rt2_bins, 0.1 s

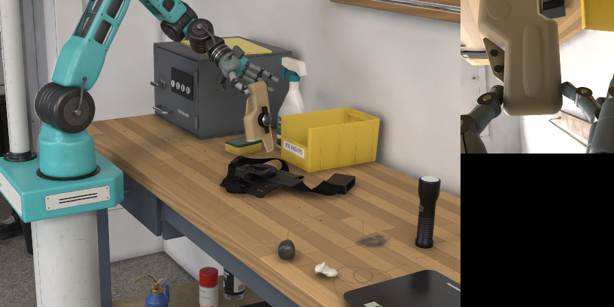R 480 -173 229, 30 -80 -52, 94 34 2, 50, tips 0 -37 122, 19 74 118, 0 28 123, -19 65 122. Camera -537 -1848 667, 47 83 -30, 87 -49 1

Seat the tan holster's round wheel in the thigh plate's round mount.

0 130 119 129 115 123 129 169 128 128 128 128 128 128 128 128 128 128 128 128
